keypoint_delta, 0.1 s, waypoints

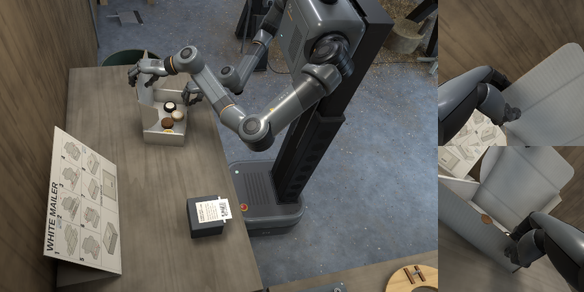R -30 1044 1037, -35 94 -2, -93 -35 -6, 0, tips 16 38 121, 24 51 124, 6 50 123, -13 49 122. L -199 826 913, -43 90 1, 90 43 -3, 30, tips 16 -24 124, 26 -70 125, 6 -70 125, -15 -70 121. Base. Camera 1105, 8 79 61, 99 -10 0

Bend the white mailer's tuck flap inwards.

R500508500503501501503501500t504533483i498477487m500492496r501494497 L498526500497498500505502499t500500500i500500500m500500500r500500500 B500500500
